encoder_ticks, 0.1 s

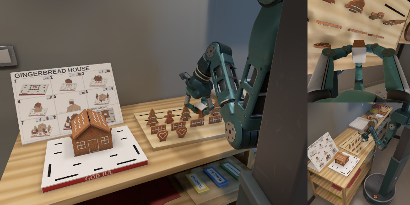R joints -7 6 130 28 -111 104, 440 59 123, 37 -20 -91, 0 -98 21, 29, tips 0 -22 153, 21 12 152, -19 11 152. Torso joints 704. Base. Camera -325 243 448, 93 0 -36, -1 -100 -2
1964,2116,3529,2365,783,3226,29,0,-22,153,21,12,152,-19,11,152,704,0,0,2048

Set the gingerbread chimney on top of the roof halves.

1915,2128,3525,2308,770,3039,14,0,-13,149,10,5,147,-9,6,147,704,0,0,2048
